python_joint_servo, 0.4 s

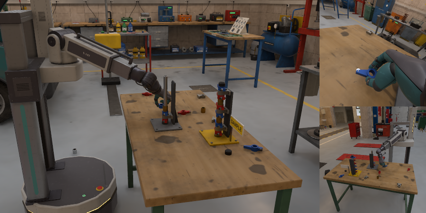R joints 36 71 96 45 -64 -59, 585 -215 50, -6 34 -94, 98 21 1, 24, tips 16 27 121, 23 66 123, 6 68 123, -8 29 71, -16 30 61. Torso joints 677. Base. Camera 199 -1811 637, 22 91 -34, 97 -23 0
arm.servo_j([0.626, 1.243, 0.096, 0.784, -1.122, -1.031])
arm.gripper.move(0.024)
arm.move_thumb(0.016, 0.027, 0.121)
arm.move_index(0.023, 0.066, 0.123)
arm.move_middle(0.006, 0.068, 0.123)
arm.move_ring(-0.008, 0.029, 0.071)
arm.move_little(-0.016, 0.030, 0.061)
torso.move(0.677)
base.move(0.000, 0.000, 0.000)

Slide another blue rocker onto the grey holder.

arm.servo_j([0.673, 1.309, 0.073, 0.762, -1.143, -0.931])
arm.gripper.move(0.009)
arm.move_thumb(0.016, 0.046, 0.114)
arm.move_index(0.023, 0.057, 0.120)
arm.move_middle(0.006, 0.056, 0.119)
arm.move_ring(-0.008, 0.028, 0.066)
arm.move_little(-0.016, 0.030, 0.057)
